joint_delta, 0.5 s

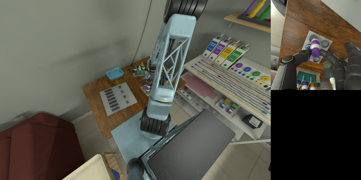R joints 49 30 9 131 -8 18 -54, 428 -312 160, 3 1 -100, 94 35 3, 19, tips 0 -23 175, 30 98 175, 0 20 177, -30 98 175. Torso joints 568. Camera -1 163 948, 47 -32 -82, -56 -83 0

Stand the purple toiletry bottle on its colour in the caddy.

R475481524365518654512485t500524489i500496501m500462480r500498501
